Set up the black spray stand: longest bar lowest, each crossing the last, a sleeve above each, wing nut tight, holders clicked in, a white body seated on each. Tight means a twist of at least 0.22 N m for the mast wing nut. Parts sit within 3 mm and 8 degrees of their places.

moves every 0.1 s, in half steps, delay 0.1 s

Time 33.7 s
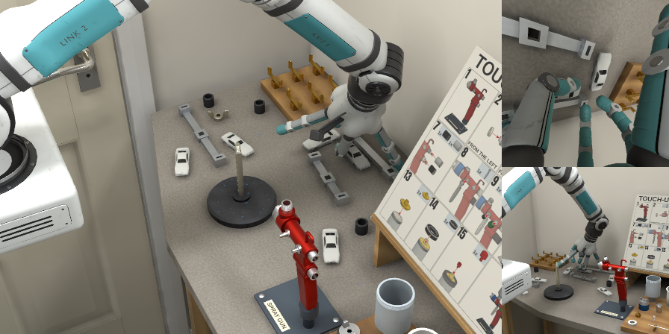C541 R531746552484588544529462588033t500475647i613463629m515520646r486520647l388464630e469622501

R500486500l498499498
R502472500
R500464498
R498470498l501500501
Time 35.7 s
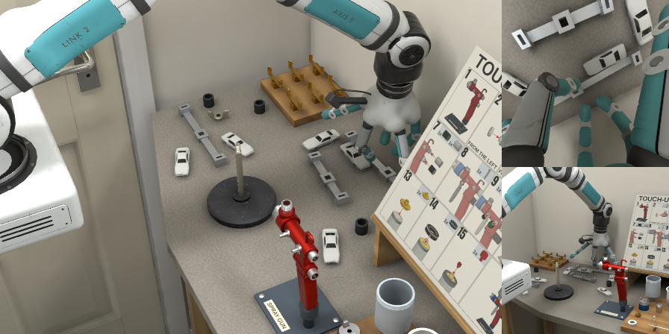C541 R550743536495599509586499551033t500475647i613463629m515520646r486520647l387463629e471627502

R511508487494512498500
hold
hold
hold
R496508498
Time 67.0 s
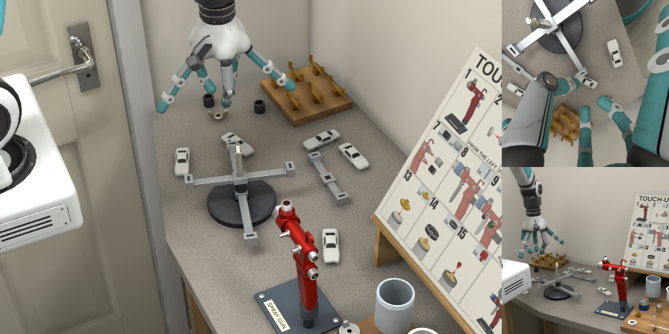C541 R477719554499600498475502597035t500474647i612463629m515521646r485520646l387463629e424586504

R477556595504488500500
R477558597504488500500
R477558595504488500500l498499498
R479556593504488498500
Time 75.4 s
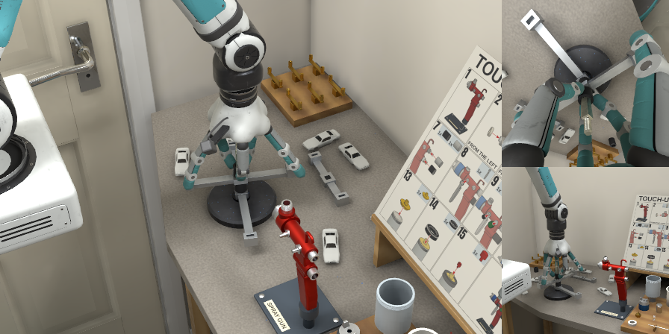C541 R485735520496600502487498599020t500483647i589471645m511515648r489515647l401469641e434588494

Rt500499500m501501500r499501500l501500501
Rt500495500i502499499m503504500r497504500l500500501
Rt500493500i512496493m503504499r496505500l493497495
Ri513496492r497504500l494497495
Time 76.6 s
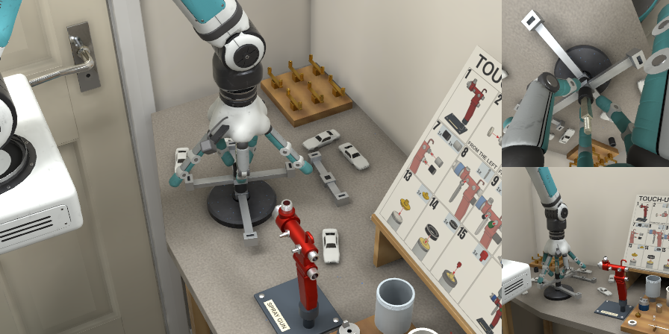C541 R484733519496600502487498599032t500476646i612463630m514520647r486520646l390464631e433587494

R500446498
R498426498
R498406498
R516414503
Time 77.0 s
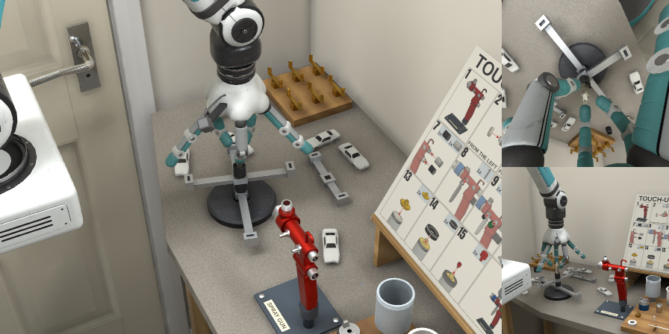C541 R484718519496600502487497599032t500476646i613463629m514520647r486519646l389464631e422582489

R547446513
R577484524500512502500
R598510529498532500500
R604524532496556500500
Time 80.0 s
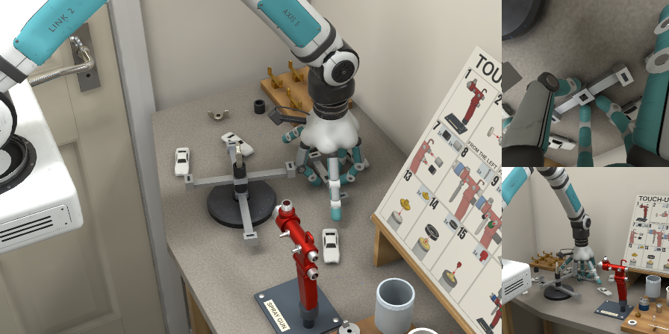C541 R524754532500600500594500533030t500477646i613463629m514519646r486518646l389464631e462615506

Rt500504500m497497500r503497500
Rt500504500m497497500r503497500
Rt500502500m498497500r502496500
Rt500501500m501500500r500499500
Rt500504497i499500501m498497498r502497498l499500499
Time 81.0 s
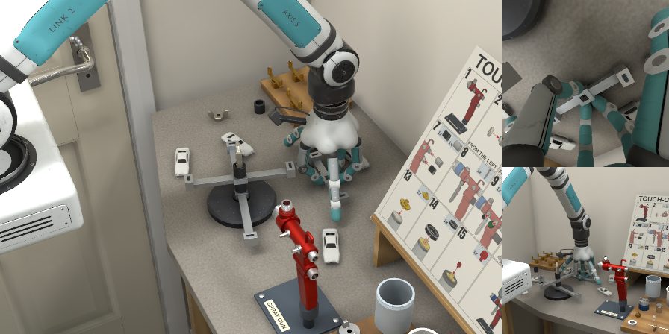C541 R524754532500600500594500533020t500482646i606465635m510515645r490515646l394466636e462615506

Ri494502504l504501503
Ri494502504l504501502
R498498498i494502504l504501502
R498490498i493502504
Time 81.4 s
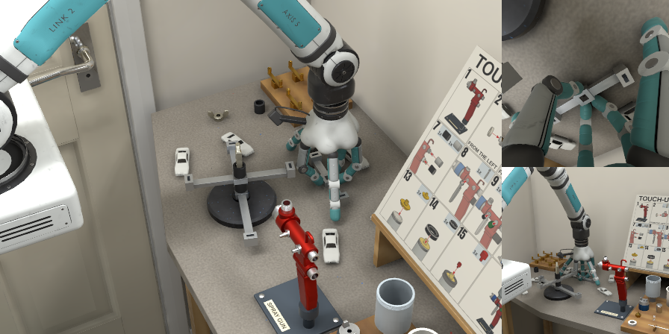C541 R524754532500600500594500533020t500482646i599468640m510515646r490515646l401468640e462615506

R500478498i494502504l505502503
R500458498r503492496l506502503
R496444496i497501502
R475432489i499500500m498493496l504501502
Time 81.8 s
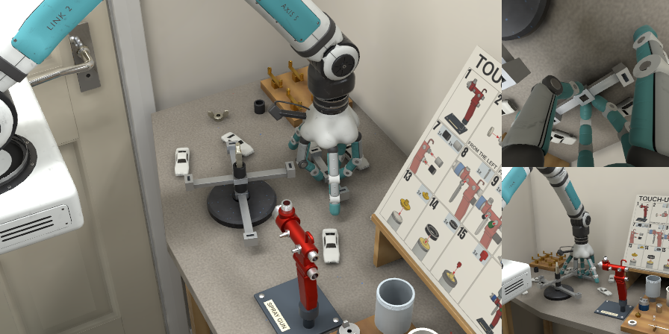C541 R524748532500600500594500533020t500482646i593470644m510515646r490515646l407470643e459610504

R451428483i501500499l503501501
R433428478502502500500i500500499
R422430474500506500500i498501501
R420432474500512500500
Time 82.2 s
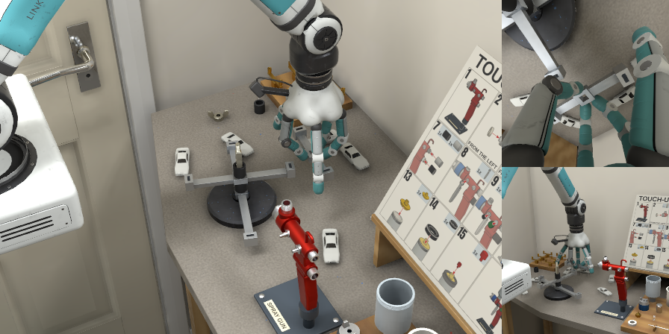C541 R513733529501600500595499532020t500482646i592470644m510515645r490515646l411471645e444595499

R422432474500516502500
R422432472500518502500
R422438472500520502500
R429454476500516502500
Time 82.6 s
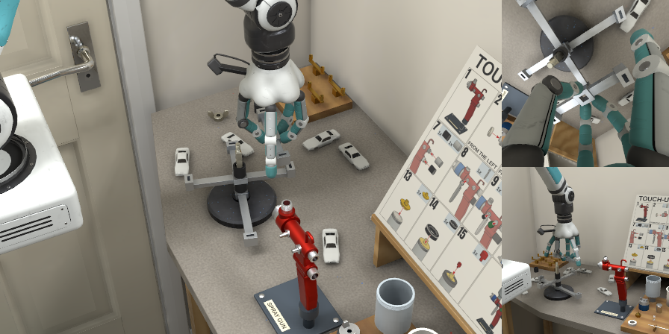C541 R495718523501600501598499520020t500482646i590471645m510515645r490515646l411471645e426584491

R441474479498510502500
R465496486498506502500
R486512495
hold
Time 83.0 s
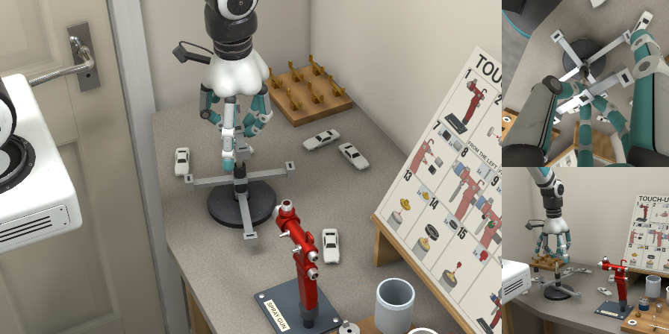C541 R485714520500600500599500513020t500482646i590471645m510515645r490515646l411471645e419581488

R500502498
hold
hold
R500504498
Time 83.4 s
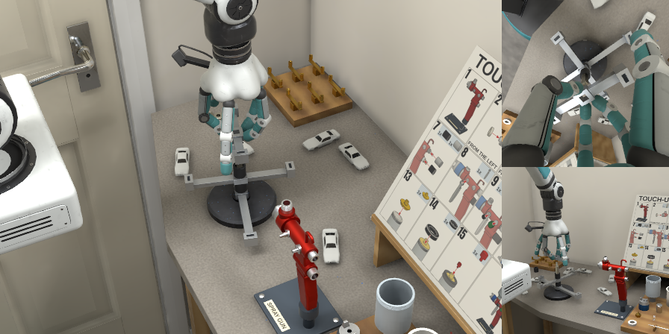C541 R485715520500600500599500513020t500482646i590471645m510515645r490515646l411471645e419581488

R500512498502498502500
R500518498
R500522498
R498524498i499500500m499493497r502492496
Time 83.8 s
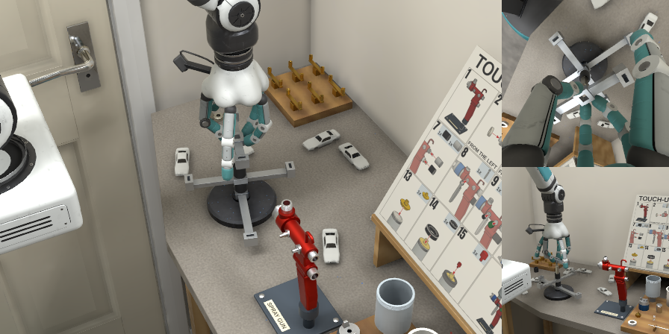C541 R485719520499600501599501514020t500482646i590471645m510515645r490515646l411471645e423582490

R498522498
R498518496
R500514496
R498508498
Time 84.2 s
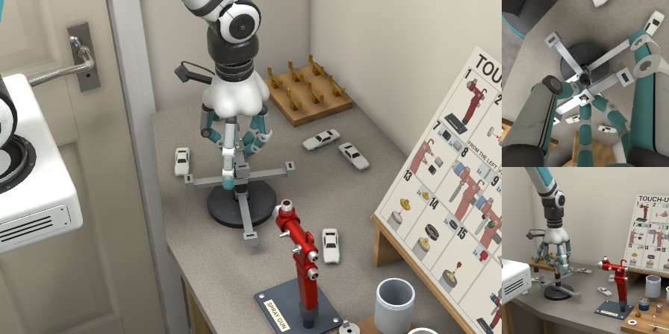C541 R485724520499600501599501514020t500481646i589471645m510515645r490514645l411471645e426584491

hold
R498498498
hold
R498500498
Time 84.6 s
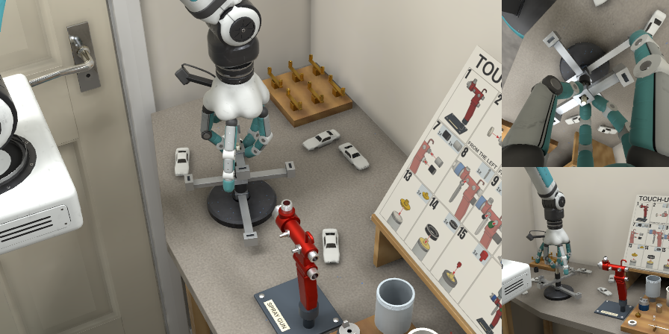C541 R485724520499600501599501514020t500481646i589471645m510515645r490515645l411471645e426584491

R498510498
R498522498
R498528498
R498526498
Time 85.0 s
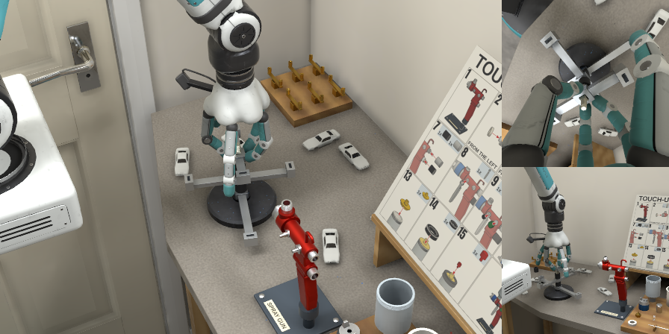C541 R485729520499600501599501514020t500481646i589471645m510515645r490515645l411471645e429585493

R498514498
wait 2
R498500498t500508496m499494498r502494497
Rt500503499m500498499r501498499
R498498498t500499500m501500500r499500500
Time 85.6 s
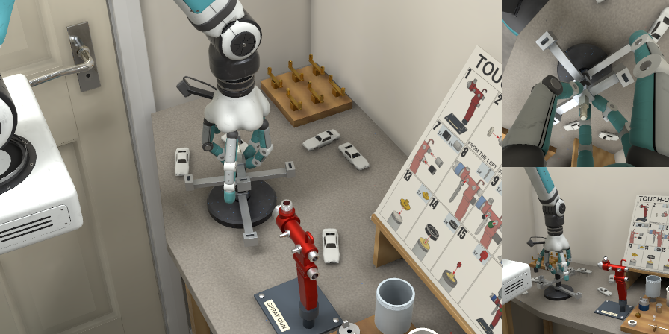C541 R485731520499600501599501514020t500481646i589471645m510515646r489515645l411471645e431586494

Rm501500500
Rt500499500m501500500r499500500
Rt500499500m501501500r499500500
Rt500497500i502500499m502502500r498502500l498500499
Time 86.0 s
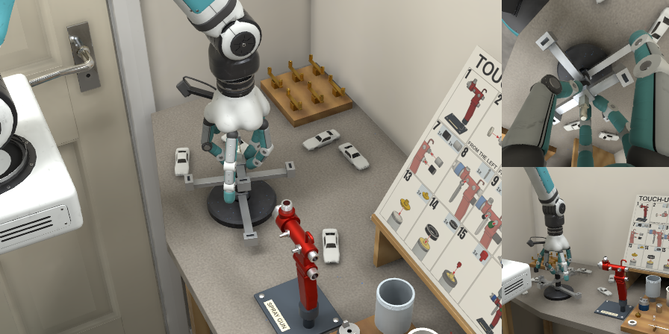C541 R485731520499600501599501514024t500479646i589471645m511517646r489516646l411471645e431586494

Rt500493500i509497495m505506500r495506500l491497496
Rt500490500i513496492m507509500r492510500l487496493
Rt500491500i513496492l487496492
Ri512496492m504505501l488496491
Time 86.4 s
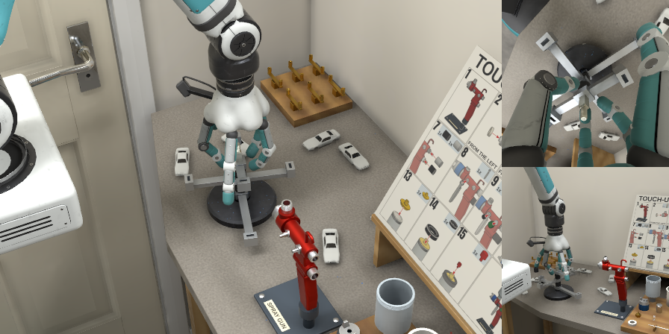C541 R485731520499600501599501514044t500470646i600468639m517524646r482525646l399467639e431586494

Ri509497494l489496491
Ri508497494r500501501
Ri505498495l495498496
R500496498t500499500i503499497
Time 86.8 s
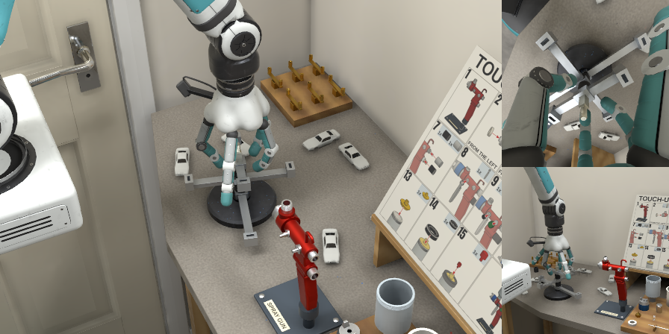C541 R485731520499600501599501514049t500468646i611464631m519526647r481527647l388463630e431586494

R500488498l499500499
R498474496
R498452496
R498432498
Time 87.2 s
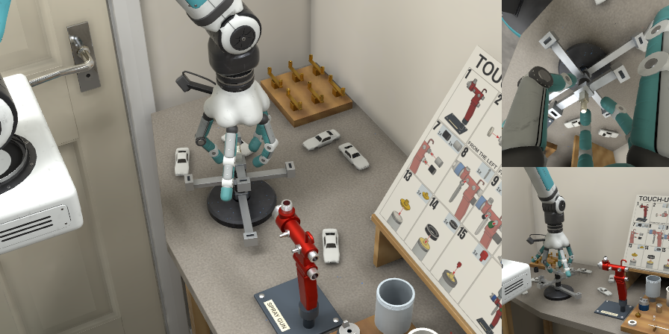C541 R485725520499600501599501514049t500467646i610464632m519526647r481527647l390464632e426584491

R498418506
R501420522l498499498
R507462560
R511512596
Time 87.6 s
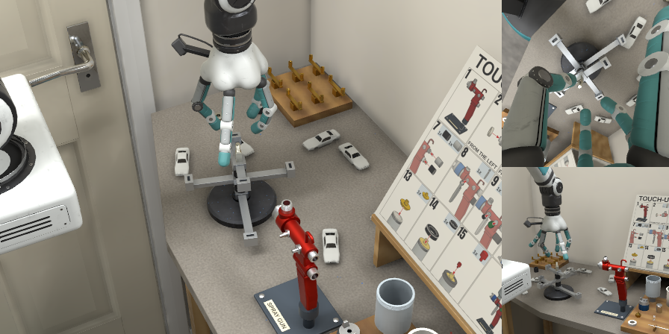C541 R485711526499600501599500514049t500467646i610464632m519526647r481527647l391464633e419581489

R514538615500498500500l496499496
R515538617500494500500
R510536616500490500500
R510536614502484500500
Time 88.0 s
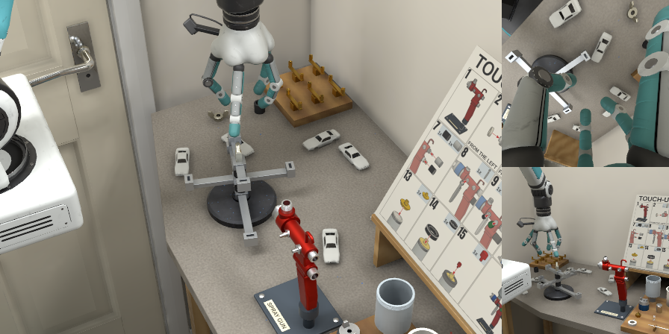C541 R489719552499600499598501518049t500467646i610464632m519526647r481527647l390464632e430589504

R512536613504482498500
R512540613504480498500
R510550606502480498500
R509562592502482500500
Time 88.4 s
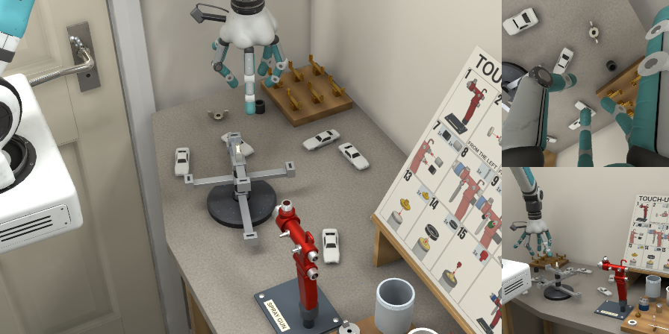C541 R491728577500600499595500532049t500467646i610464632m519526647r481527647l390464632e437600520

R508568564502486500500
R504566536502490498500
R501550512
R498532500
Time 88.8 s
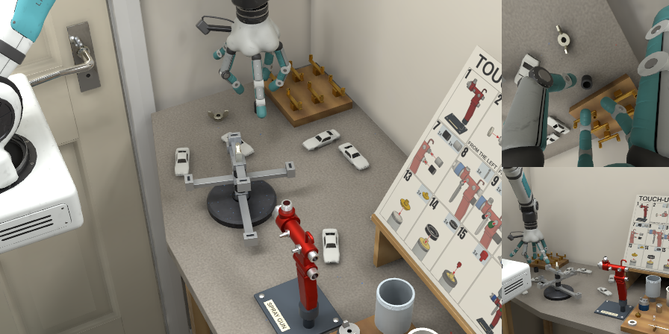C541 R492742587500600499592500539049t500467646i610464632m519526647r481527647l390464632e442611530

R500514498
hold
hold
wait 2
R500506496
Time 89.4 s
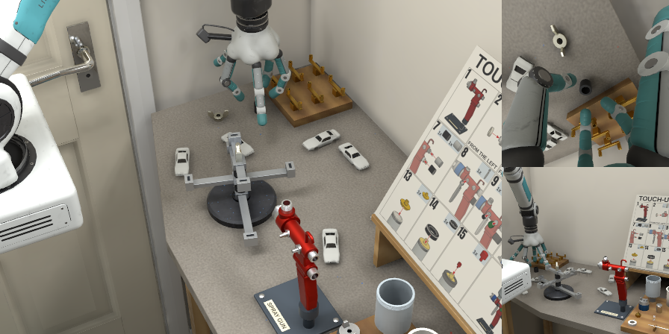C541 R492744587500600500592500539049t500467646i610464632m519526647r481527647l390464632e442612530

R500516494
R502526494
R502530496
R500526498
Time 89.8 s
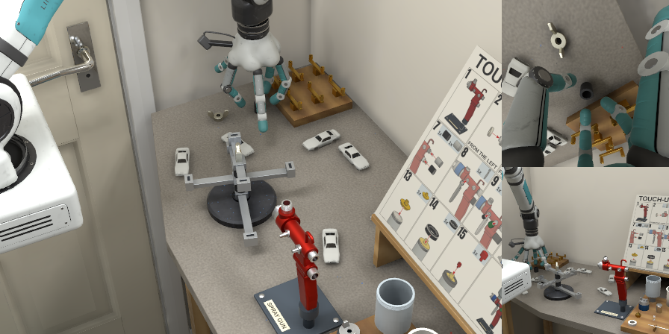C541 R493749587500600500592500539049t500467646i610464632m519526647r481527647l390464632e444616532

R498518498
hold
R498500496
hold
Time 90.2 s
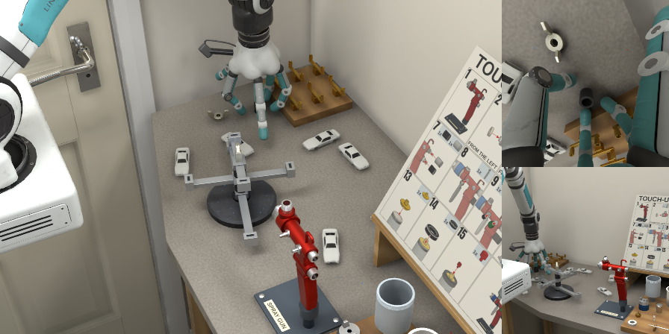C541 R493752587500600500592500539049t500467646i610464632m519526647r481527647l390464632e445617532

hold
Rt500501501i503499497m499498500r501498500l497499497
Rt500504501m497496500r503495500
Rt500505500m497496500
Rt500506500m497496500r503495500
Rt500506500m497496500r503495500
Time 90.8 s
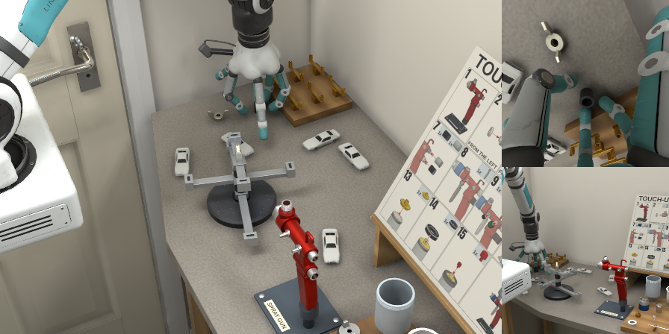C541 R493752587500600500592500539041t500471647i610464632m516523647r483523647l390464632e444617532

Rt500505500m497496500r504495500
Rt500506500m497496500r504495500
Rt500506500m497496500r504495500
Rt500506500m497495500r504495500
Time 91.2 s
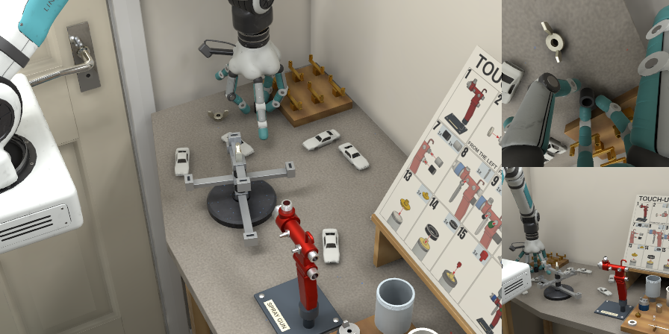C541 R493752587500600500592500539028t500478647i610464632m513518647r487517647l390464632e444617532

Rt500506500m497495500r504495500
Rt500506499m497495499r504495499
Rt500501499m499499499r502498499
Rt500504497i502499498m497497497r503496497l498499498
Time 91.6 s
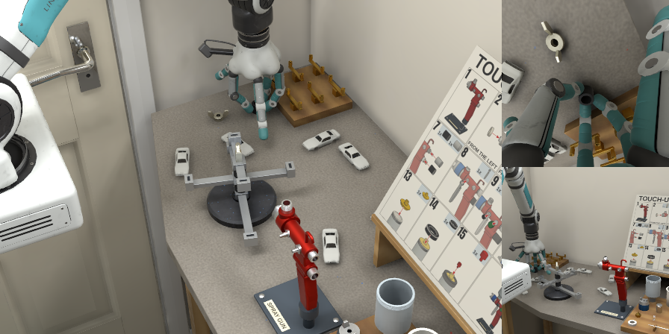C541 R493752586500600500592500539018t500483647i610464632m511515647r490513648l390464632e444617532

Rt500508495i499500500m495494496r504494495l501500500
R500496498t500510495i496501504m495493496r505493495l504501503
R500488498i494502505l506502505
R500478494i495502504l504502503
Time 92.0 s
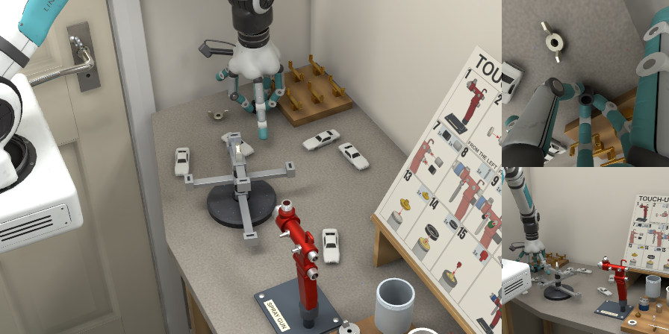C541 R493752587500600500592500539017t500484646i606465635m511514646r491512646l395466636e444616532

R497468476500498500500i495502504l502501502
R494462456500496502500i495502503l501500501
R490452432500494502500
R489444412500492500500
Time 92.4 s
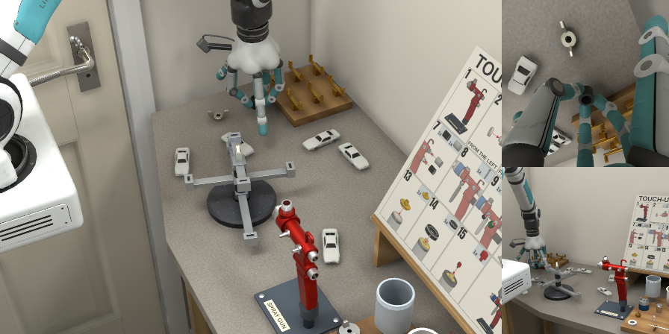C541 R492745580500600500591500541017t500484646i600468640m511514646r491512646l400467640e442608526

R488438400500490500500i495502503
R486438397500488500500i493502504
R486438395500488500500
R488438392498486500500
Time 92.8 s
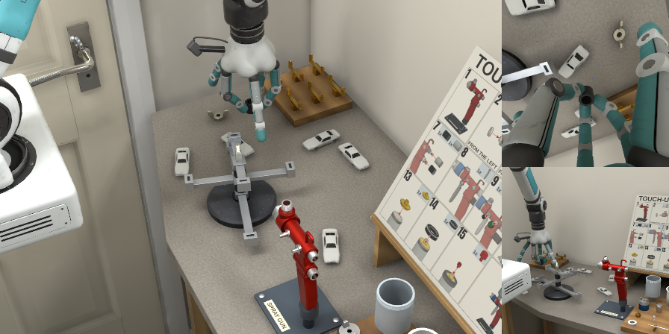C541 R489732559500600501587499549017t500484646i594469643m511514646r491512646l401467640e435593510

R488436392498486500500i497501501m494493496
R486436395498488500500
R486438397498490502500i497501501r506494497
R488444400498490502500
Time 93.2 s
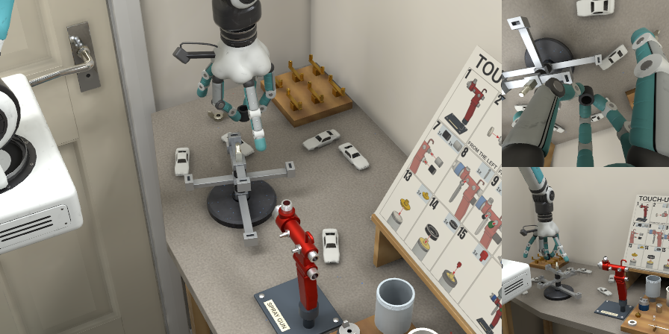C541 R486718536501600501582499557016t500484646i590471644m510514647r491512646l401467640e423583494

R491462416498492500500
R493484438
R496504466498498500500
R499516488
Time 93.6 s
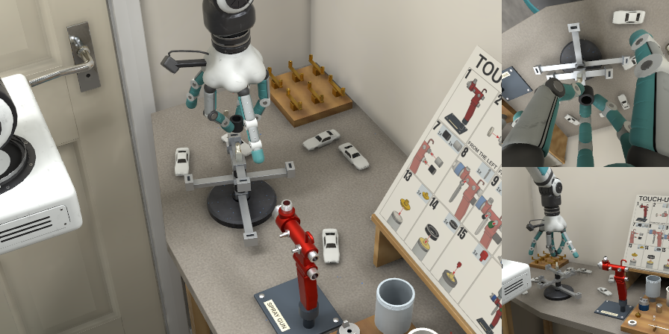C541 R484712520500600501580499560017t500484646i589471645m510514647r491513647l401467640e417581487

R500512498
hold
hold
hold
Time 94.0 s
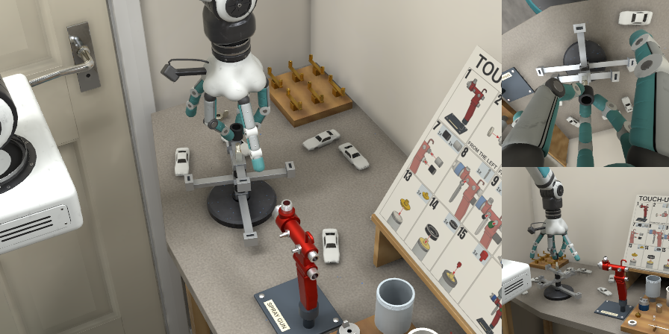C541 R485714520500600500579500561017t500484646i589471645m510514647r491513647l401467640e418581488

R500508496502500496500
R500518494502500494500
R498524494502500496500
R500528496
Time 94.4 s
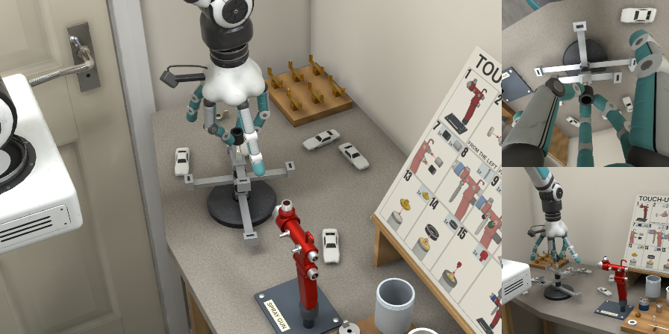C541 R485718519503600501579497561017t500484646i589471645m510514647r491513647l401467640e420581488

R500532498
R500532498
R498526498
R498520498
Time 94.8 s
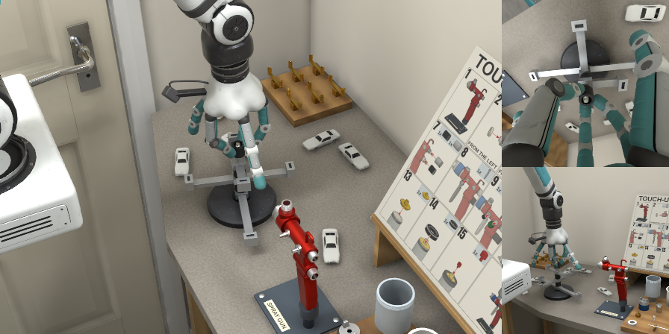C541 R485725519503600501579497561017t500484646i589471645m510514647r491513647l401467640e425583491

R498510498
hold
hold
Rt500508496m495493496r506493495
Rt500506497m496495497r505495496l500501500
